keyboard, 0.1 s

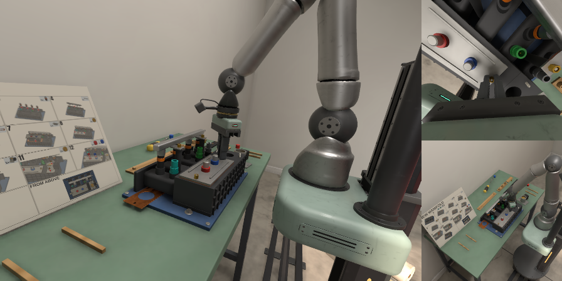R 58 207 619, 0 100 0, -38 0 92, 9. Base. Camera 311, 3 26 97, 99 -12 0

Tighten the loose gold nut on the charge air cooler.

> i1 e12 x9
